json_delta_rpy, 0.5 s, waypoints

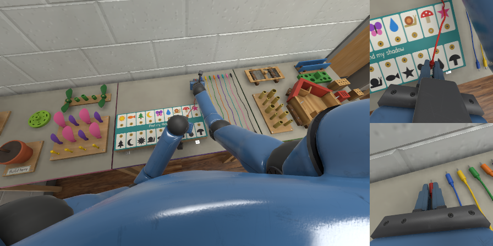R 787 -236 18, 85 -13 -50, -15 -99 0, 11. L 399 -77 116, 38 -19 -91, -46 -89 0, 11. Base. Camera 92 -13 769, 45 -9 -89, -20 -98 0

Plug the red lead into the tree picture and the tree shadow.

{"right": {"position": {"x": -12.1, "y": 68.0, "z": 79.9}, "rotation": {"roll": 10.8, "pitch": 12.5, "yaw": -23.2}, "grip": 0.00}, "left": {"position": {"x": -3.8, "y": 73.6, "z": 11.5}, "rotation": {"roll": -11.6, "pitch": -2.3, "yaw": 15.7}, "grip": 0.00}, "base": {"forward": 0.1, "left": 0.1, "turn_left": 0.0}}
